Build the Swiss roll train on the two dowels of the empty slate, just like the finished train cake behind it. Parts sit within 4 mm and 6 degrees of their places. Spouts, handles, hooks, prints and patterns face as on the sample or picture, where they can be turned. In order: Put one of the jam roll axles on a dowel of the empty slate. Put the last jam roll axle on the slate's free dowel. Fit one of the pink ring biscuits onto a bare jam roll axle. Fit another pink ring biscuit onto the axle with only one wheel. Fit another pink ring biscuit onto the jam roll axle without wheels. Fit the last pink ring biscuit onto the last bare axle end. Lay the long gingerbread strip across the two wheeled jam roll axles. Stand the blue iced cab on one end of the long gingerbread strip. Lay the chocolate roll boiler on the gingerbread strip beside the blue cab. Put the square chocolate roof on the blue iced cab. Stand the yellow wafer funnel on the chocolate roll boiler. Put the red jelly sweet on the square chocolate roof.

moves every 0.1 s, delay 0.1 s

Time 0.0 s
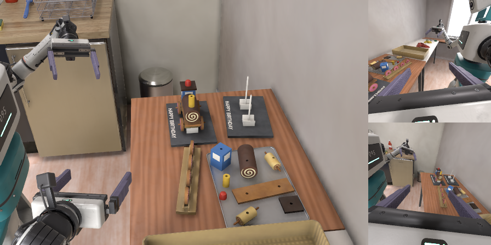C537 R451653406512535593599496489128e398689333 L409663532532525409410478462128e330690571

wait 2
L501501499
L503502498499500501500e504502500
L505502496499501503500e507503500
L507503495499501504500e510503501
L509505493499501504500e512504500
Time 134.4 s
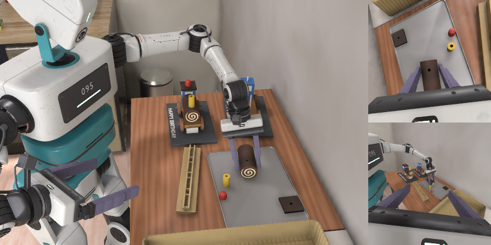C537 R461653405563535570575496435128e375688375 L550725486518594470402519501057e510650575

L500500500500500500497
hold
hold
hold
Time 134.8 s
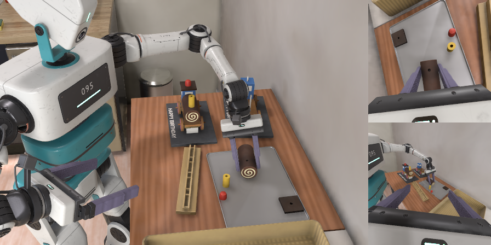C537 R461653405563535570575496435128e375688375 L550725486518594470402519501055e510650575

L500500501500500500497
L500500500500500500496
L500500500
hold
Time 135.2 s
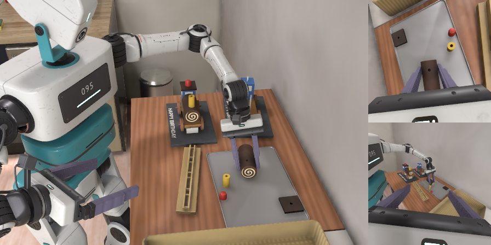C537 R461653405563535570575496435128e375688375 L550725486518594470402519501052e510650575

hold
hold
L500500500500500500497
L500500500500500500496
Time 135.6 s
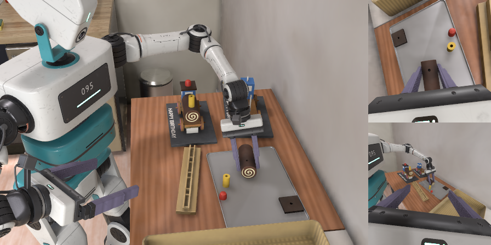C537 R461653405563535570575496435128e375688375 L550725486518594470402519501050e510650575

hold
hold
hold
hold
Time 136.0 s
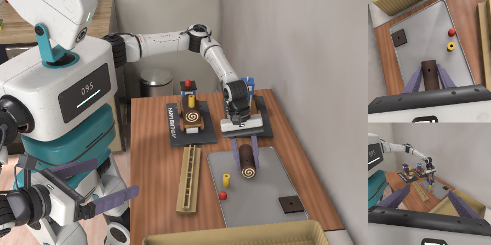C537 R461653405563535570575496435128e375688375 L550725486518594470402519501048e510650575

hold
hold
hold
hold
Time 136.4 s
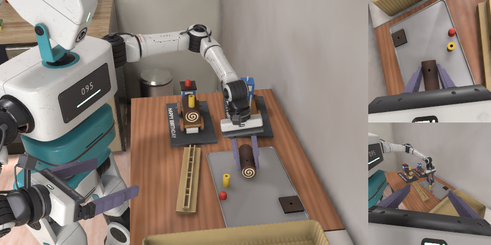C537 R461653405563535570575496435128e375688375 L550725486518594470402519501048e510650575

hold
hold
hold
hold
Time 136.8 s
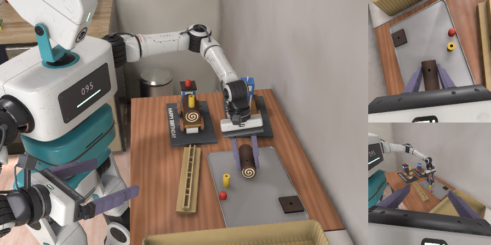C537 R461653405563535570575496435128e375688375 L550725486518594470402519501048e510650575

hold
hold
hold
L500495500
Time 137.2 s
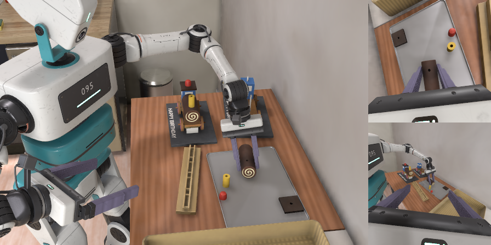C537 R461653405563535570575496435128e375688375 L550725486518594470402519501048e510650575

L500488501
L501479506500500501500
L501472513
L503467523500500502500
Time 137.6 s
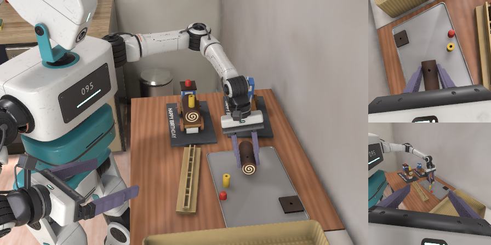C537 R461653405563535570575496435128e375688375 L550719488517594470402518501048e509647578

L504466531500500503500
L505467537500500503500
L505469540500500503500e486489523
L506470541500500504500
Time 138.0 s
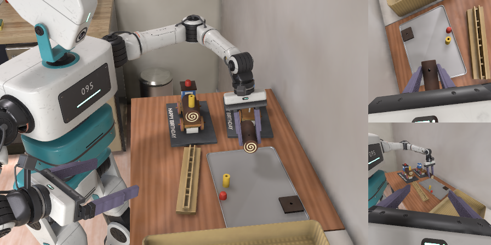C537 R461653405563535570576496435128e375689375 L552705502513594470401514501048e503643588

L506472542501500504500
L506474543501500504500
L506474542501500503500
L505475542501499503500
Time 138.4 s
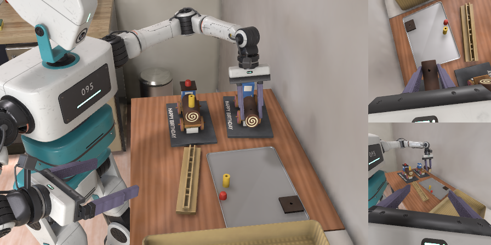C537 R461653405563535570576496435128e375689375 L554693521508595470400509501048e498642596

L505476541500499503500
L505479540500500504500
L506482540501500503500
L505488538501500503500
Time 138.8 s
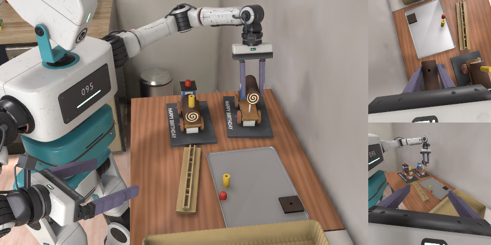C537 R461653406563535570575496435128e375689375 L556683539504595470400504500048e495641600

L504494536501500503500
L504508527
L503520516500500501500
L501521507
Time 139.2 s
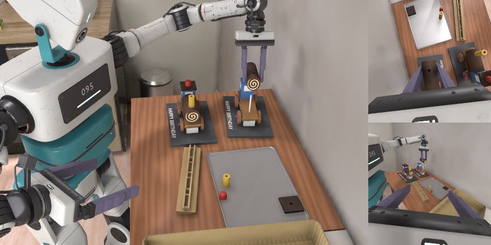C537 R461653406563535570575496435128e375689375 L558683552500596470400501501048e493642602

L500514502
L500507499501500500500
L500503500
L500501500
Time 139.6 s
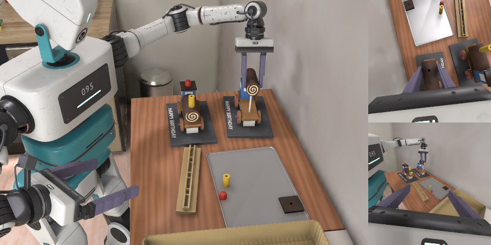C537 R461653405563535570575496435128e375689375 L558689553500596471400500501048e492643602

hold
hold
hold
hold
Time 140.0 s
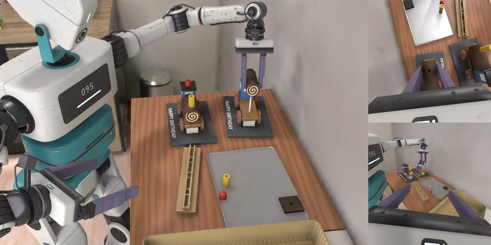C537 R461653405563535570575496435128e375689375 L558689553500596471400500501048e492643602

L500502499
L500505498501500499500
L500507499
L499507500
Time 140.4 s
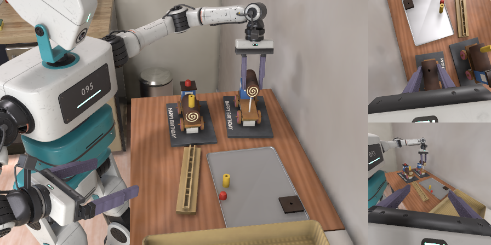C537 R461653405563535570575496435128e375689375 L558690553500596471400501501048e492644603

L499508501
L500510500
L500511500
L500512500
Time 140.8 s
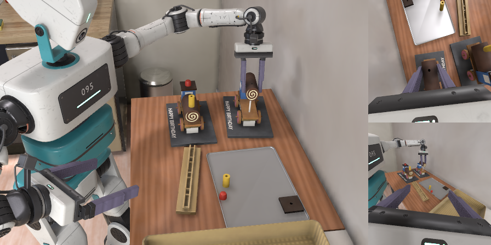C537 R461653405563535570575496435128e375689375 L558694553501596472400501501048e491645603

L500513500
L500514500
L500514500e498499501
L500513500
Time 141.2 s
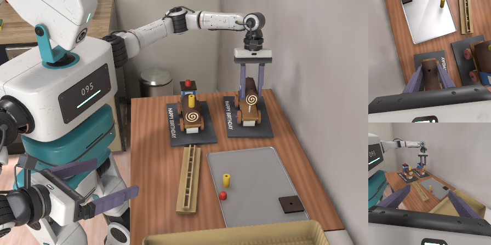C537 R461653405563535570575496435128e375688375 L558700553500596472400501501048e491645604

L500512500
L500513500
L500513500
L500512500
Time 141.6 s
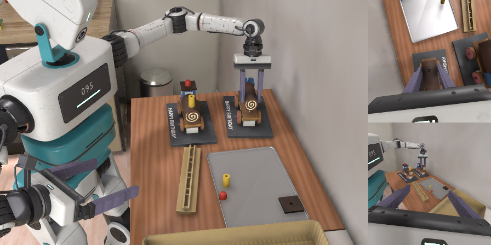C537 R461653405563535570575496435128e375688375 L558706553500596472400501501048e490646604

L500510500
L500509500
L500508500
L500506500
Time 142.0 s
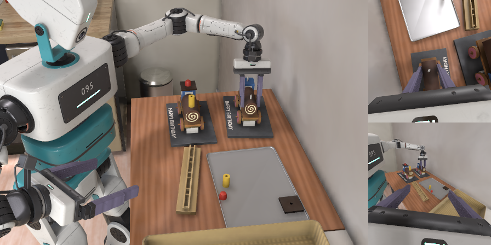C537 R461653405563535570575496435128e375688375 L558710553500596472400501501048e490646604

hold
hold
hold
hold
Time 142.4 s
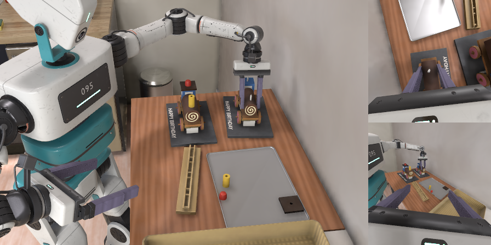C537 R461653405563535570575496435128e375688375 L558711553501596472400501501048e490647604

hold
hold
hold
hold
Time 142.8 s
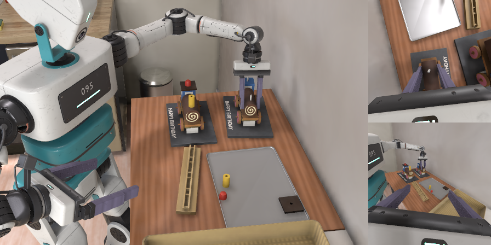C537 R461653405563535570575496435128e375688375 L558711553501596472400501501048e490647604

hold
hold
hold
hold
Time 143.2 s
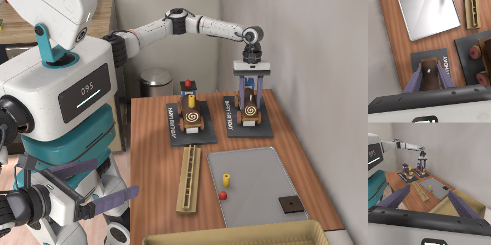C537 R461653405563535570575496435128e375688375 L558711553501596472400501501048e490647604

hold
hold
L500501500500500501515
hold
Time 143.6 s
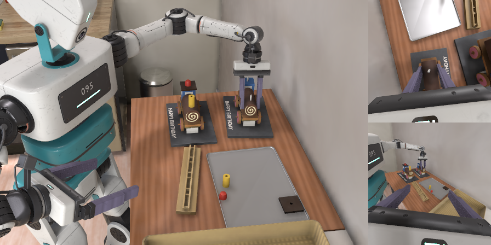C537 R461653405563535570575496435128e375688375 L558711553501596472400501501048e490647604

L500500500500500500500
hold
L500500500
hold
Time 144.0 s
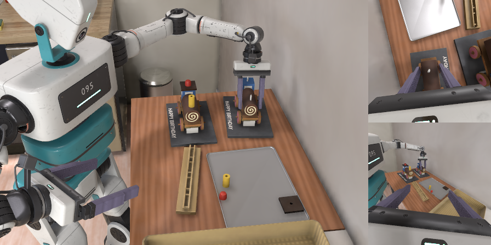C537 R461653405563535570575496435128e375688375 L558711553500596472400500501063e490647604

hold
hold
hold
L500495500
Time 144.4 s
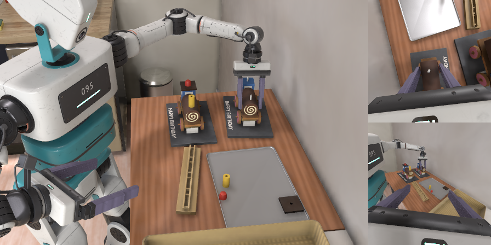C537 R461653405563535570575496435128e375688375 L558711553500596472400500501063e490647604

L500491500
L500486500
L500484499500499500500
L502483493500497499500
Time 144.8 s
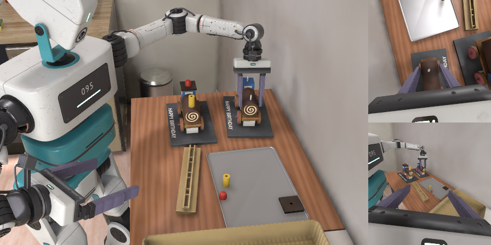C537 R461653405563535570575496435128e375688375 L558706553500596472400500500063e490646604

L503485486499494499500
L505492475498489498500
L508498466498484498500
L509503462498482498500
